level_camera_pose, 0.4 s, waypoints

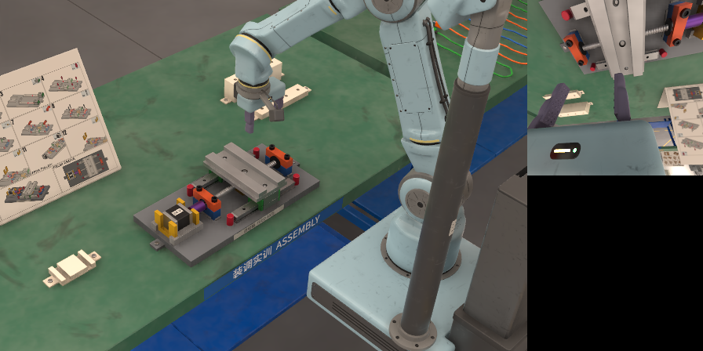R 21 1035 1432, 0 100 0, -72 0 -70, 72. Base. Camera 1217, 3 63 77, 100 -4 0
R505759608500600500428500430072 B500500500

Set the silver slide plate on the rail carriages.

R505756608500600500429500430071
